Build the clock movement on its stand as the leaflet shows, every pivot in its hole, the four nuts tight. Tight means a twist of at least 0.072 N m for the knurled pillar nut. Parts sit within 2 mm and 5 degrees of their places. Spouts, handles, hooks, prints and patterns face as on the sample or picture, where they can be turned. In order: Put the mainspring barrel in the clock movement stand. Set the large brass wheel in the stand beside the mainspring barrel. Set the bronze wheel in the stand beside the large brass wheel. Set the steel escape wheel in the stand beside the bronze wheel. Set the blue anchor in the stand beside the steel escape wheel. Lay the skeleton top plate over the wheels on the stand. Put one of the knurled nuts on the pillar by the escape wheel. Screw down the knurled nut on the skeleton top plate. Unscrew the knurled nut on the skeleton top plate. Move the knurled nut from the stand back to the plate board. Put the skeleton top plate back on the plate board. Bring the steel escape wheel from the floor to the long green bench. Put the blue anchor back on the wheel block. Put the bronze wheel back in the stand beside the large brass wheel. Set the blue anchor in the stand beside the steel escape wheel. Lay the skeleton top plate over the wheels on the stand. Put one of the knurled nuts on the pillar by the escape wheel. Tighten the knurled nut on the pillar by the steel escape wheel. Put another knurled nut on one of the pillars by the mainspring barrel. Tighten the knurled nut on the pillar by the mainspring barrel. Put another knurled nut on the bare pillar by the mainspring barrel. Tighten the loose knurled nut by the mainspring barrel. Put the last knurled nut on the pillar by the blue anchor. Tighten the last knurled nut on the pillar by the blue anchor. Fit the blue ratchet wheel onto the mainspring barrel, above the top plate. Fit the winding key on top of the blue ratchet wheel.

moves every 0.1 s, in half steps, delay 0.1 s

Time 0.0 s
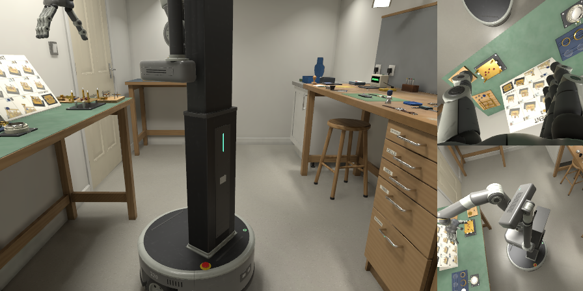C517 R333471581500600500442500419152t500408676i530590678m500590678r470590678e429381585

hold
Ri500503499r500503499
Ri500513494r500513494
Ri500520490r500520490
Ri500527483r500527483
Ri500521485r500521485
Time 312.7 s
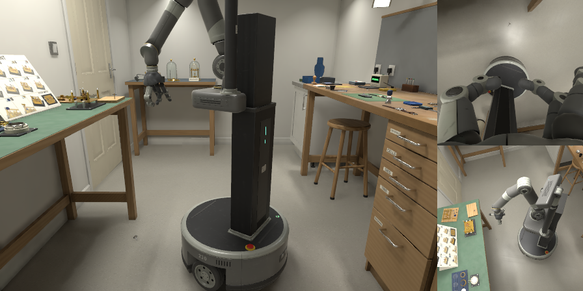C517 R416559629501600503527497596031t500471658i530624657m500526660r470623659e480417613

R501540501e500540500
R500542500e499540501
R500540500e500540500
R500538500e501540499
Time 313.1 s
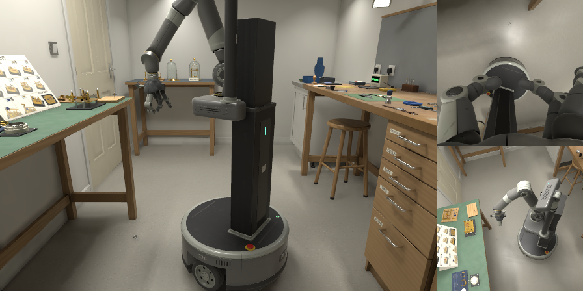C517 R416568630501600503527497596031t500471658i530624657m500526660r470623659e480426613

R500538500e501540499
R500538500e501540499
R500542500e500540500
R500540500e500540500
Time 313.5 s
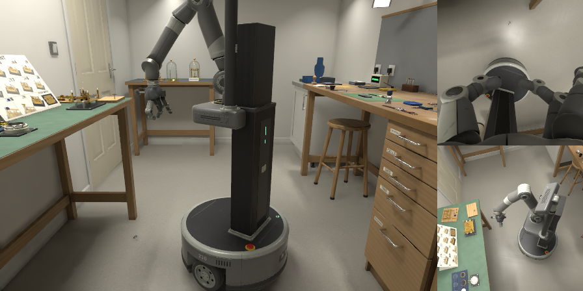C517 R416576630501600503527497596031t500471658i530624657m500526660r470623659e480435613

R500538500e500540500
R500536500e503538500
R500540500e500540500
R500540500e500540500
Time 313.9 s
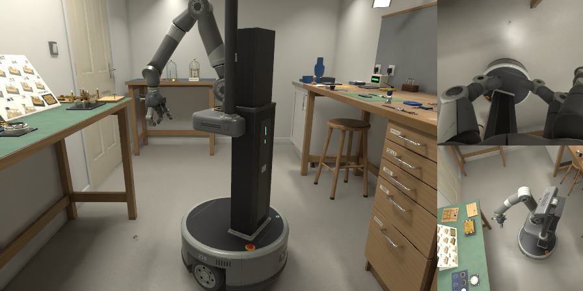C517 R416585630501600503527497596031t500471658i530624657m500526660r470623659e480444613

R500540500e500540500
R500540500e500540500
R500542500e500540500
R500540500e500540500
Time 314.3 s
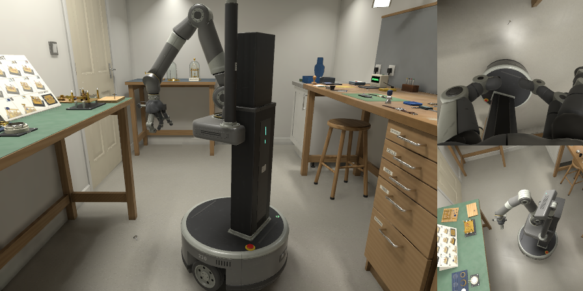C517 R416594630501600503527497596031t500471658i530624657m500526660r470623659e480453613

R500538500e501540499
R500538500e501540499
R500540500e500540500
R500540500e501540501
